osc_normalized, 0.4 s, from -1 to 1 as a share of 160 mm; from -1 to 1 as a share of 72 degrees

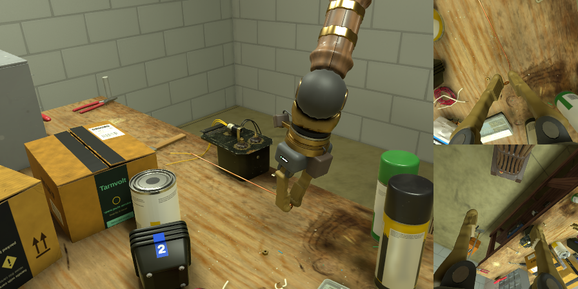R 364 26 381, 0 0 -100, 0 100 0, 100. L 443 531 80, 23 -9 -97, -53 -85 -5, 11. Camera 322 1119 468, 36 -83 -42, -93 -37 -6

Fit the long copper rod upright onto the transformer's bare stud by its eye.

[0.000, 0.000, 0.000, 0.000, 0.000, 0.000, -1.00, 0.172, -0.364, 0.368, -0.113, -0.189, 0.072, 0.88]
